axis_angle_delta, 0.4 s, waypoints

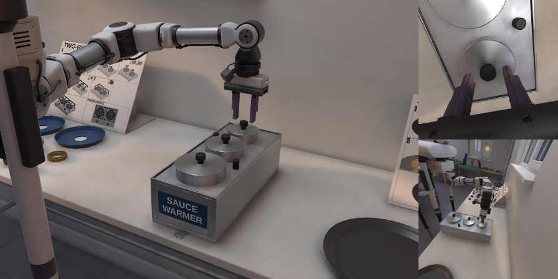R 679 -339 1047, 0 1 -100, 0 100 1, 40. Base. Camera -304 -757 1445, 81 43 -41, 48 -88 2

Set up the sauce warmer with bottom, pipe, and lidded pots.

position: -5.2 0.0 6.1; rotation: -0.97 0.24 -0.12 0.3; gripper: 8.4
base: 0.0 0.0 0.0
